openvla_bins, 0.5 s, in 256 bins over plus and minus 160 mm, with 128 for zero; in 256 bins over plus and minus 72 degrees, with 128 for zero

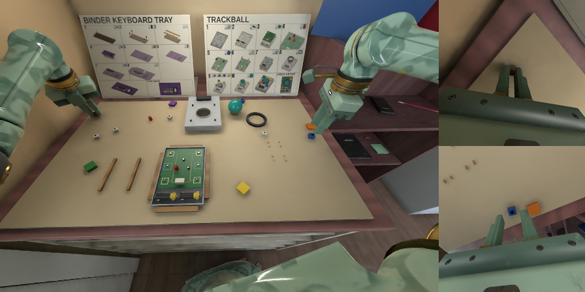R 293 -61 437, 0 62 79, 19 -77 61, 31. L -448 -121 524, -11 48 87, 85 -40 33, 10. Base. Head -16 51. Camera 364, 0 -63 -78

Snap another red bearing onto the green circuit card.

128 128 128 128 128 128 71 175 133 93 128 117 113 1 128 128 128 128 128
